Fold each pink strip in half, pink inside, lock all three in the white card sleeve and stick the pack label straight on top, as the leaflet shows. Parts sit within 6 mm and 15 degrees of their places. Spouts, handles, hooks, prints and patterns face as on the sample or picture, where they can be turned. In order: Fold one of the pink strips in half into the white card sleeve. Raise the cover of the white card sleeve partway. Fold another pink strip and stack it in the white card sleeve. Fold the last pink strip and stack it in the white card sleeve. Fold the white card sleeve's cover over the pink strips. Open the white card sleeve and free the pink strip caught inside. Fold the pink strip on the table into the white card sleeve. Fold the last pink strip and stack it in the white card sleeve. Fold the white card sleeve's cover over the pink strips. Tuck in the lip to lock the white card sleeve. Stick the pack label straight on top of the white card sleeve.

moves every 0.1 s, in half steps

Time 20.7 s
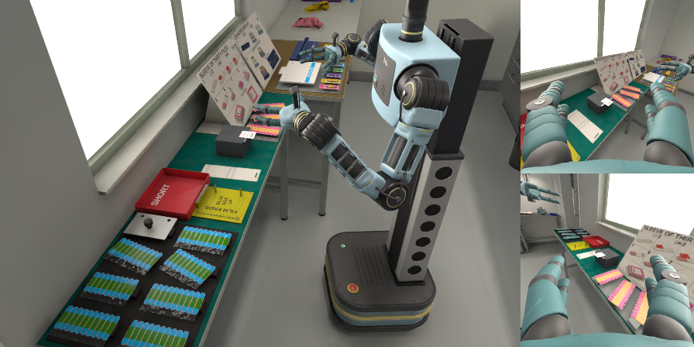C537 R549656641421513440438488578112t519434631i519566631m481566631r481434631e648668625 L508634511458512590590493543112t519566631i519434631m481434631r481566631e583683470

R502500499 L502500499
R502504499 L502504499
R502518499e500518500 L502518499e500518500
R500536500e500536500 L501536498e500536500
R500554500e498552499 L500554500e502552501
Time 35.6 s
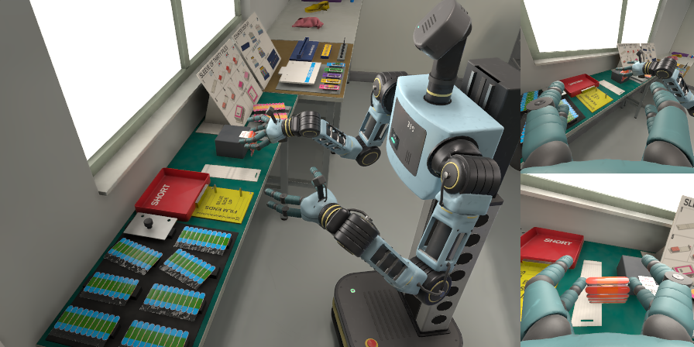C537 R484679543410534529524482595092t519446631i519554631m481539632r481461632e588705555 L514653440450512586586493551112t519566631i519434631m481434631r481566631e593702407

R495588467458494485500
R497576476466494488500
R498556485474496490500e515502492
R500532492
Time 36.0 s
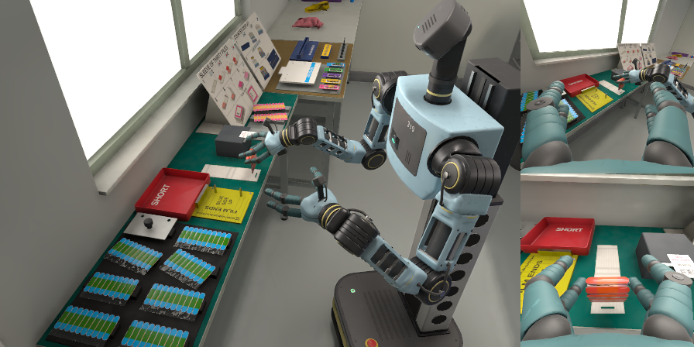C537 R483691539412544520521497598092t519446631i519554631m481539632r481461632e593706551 L514653440450512586586493551112t519566631i519434631m481434631r481566631e593702407

hold
hold
R502500501
hold
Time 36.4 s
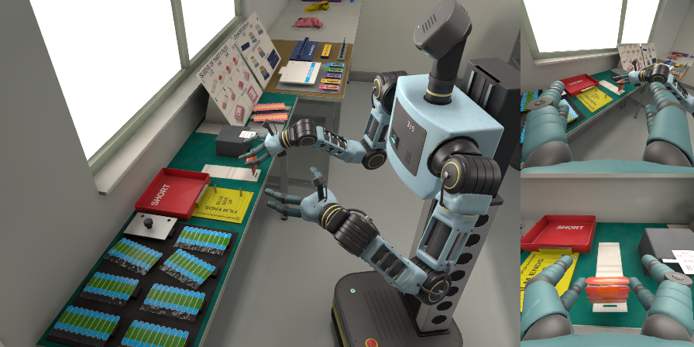C537 R483693539413545519521500598092t519446631i519554631m481539632r481461632e593706551 L514653440450512586586493551112t519566631i519434631m481434631r481566631e593701407

hold
hold
hold
R501500502
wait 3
R490508505499500498500
R480520511498500493500
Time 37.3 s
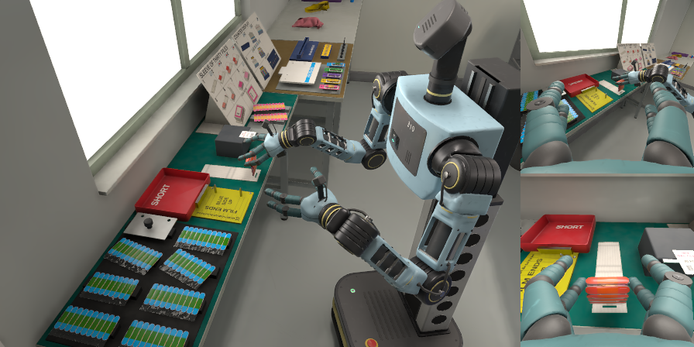C537 R482694539413546518521500598092t519446631i519554631m481539632r481461632e593706552 L514653440450512586586493551112t519566631i519434631m481434631r481566631e593701407

R466530515497500491500
R460538515497500489500
R456540514497500489500
R457540512497500489500
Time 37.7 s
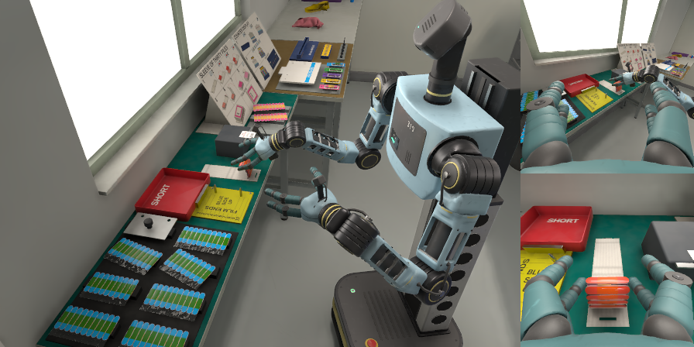C537 R475700541416552518521500598092t519446631i519554631m481539632r481461632e588706551 L514653440450512586586493551112t519566631i519434631m481434631r481566631e593701407

R462540509497500489500
R468542509497500489500e470494503
R477538506499500491500e480494504
R486532504e488496505
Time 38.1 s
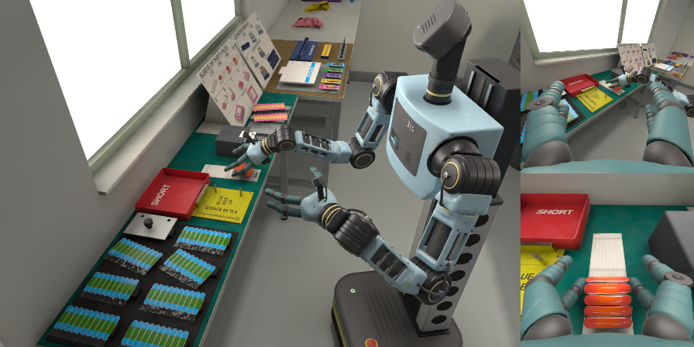C537 R470707543420557517521500598092t519446631i519554631m481539632r481461632e583705551 L514653440450512586586493551112t519566631i519434631m481434631r481566631e593702407

R495526503
R498520501
R499512502
hold
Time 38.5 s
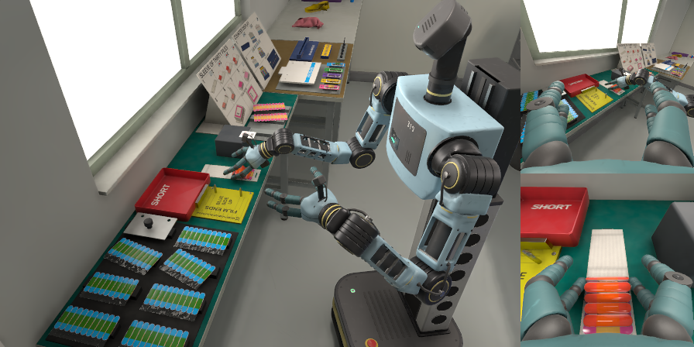C537 R469710543420557517521500598092t519446631i519554631m481539632r481461632e583705551 L514653440450512586586493551112t519566631i519434631m481434631r481566631e593701407

hold
hold
hold
Rt500504500i500495500m500502499r500498499
hold
